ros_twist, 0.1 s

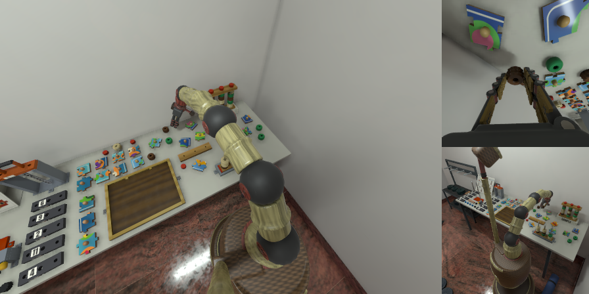R 795 378 79, 16 39 -91, -93 38 0, 42. Base. Head -9 56. Camera 51 185 830, 55 -9 -83, -16 -99 0

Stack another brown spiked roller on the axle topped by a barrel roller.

twist: {linear: {x: -0.123, y: -0.162, z: 0.105}, angular: {x: 0.04, y: 0.02, z: -0.47}}
gripper: {position: 0.032}
cmd_vel: {linear: {x: 0.000, y: 0.000}, angular: {z: 0.00}}
head: {pan: 0.00, tilt: 0.00}
